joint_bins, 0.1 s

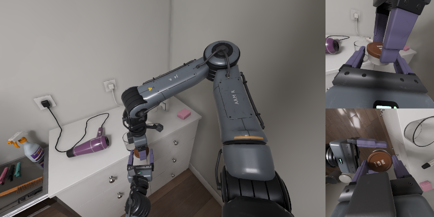R joints -20 123 13 123 -64 21 102, 381 -405 991, 0 0 -100, 57 -82 0, 70. L joints 61 -14 -108 76 26 -19 -116, 382 -408 963, 34 -94 0, -94 -34 0, 80. Torso joints 441. Head -74 37. Camera 184 -83 1508, 22 -76 -61, -96 -28 0

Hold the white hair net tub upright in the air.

128 128 128 128 128 128 128 165 128 128 128 128 128 128 128 141 128 128 128
